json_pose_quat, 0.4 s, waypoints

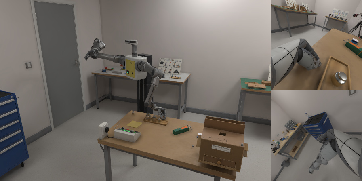R 627 -52 608, 51 73 -46, 72 -65 -23, 104, tips 9 -10 133, 25 112 135, 7 113 135, -11 113 131. L 189 729 17, 18 69 -70, 97 -25 0, 1, tips 16 -37 134, 17 -61 136, 7 -47 74, -11 -45 66. Base. Camera 1507 2130 962, -54 -78 -32, -82 57 -1
{"right": {"position": [0.627, -0.052, 0.608], "rotation": [0.299, -0.803, -0.291, -0.427], "gripper": 0.104, "thumb": [0.009, -0.010, 0.133], "index": [0.025, 0.112, 0.135], "middle": [0.007, 0.113, 0.135], "ring": [-0.011, 0.113, 0.131]}, "left": {"position": [0.189, 0.729, 0.017], "rotation": [0.237, -0.730, -0.564, -0.306], "gripper": 0.001, "thumb": [0.016, -0.037, 0.134], "index": [0.017, -0.061, 0.136], "middle": [0.007, -0.047, 0.074], "ring": [-0.011, -0.045, 0.066]}, "base": [0.000, 0.000, 0.000]}

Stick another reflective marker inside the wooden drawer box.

{"right": {"position": [0.627, -0.051, 0.608], "rotation": [0.299, -0.802, -0.290, -0.427]}, "left": {"position": [0.183, 0.721, 0.047], "rotation": [0.236, -0.731, -0.562, -0.307], "gripper": 0.000, "thumb": [0.017, -0.042, 0.133], "index": [0.018, -0.057, 0.135], "middle": [0.007, -0.047, 0.075], "ring": [-0.011, -0.044, 0.067]}}
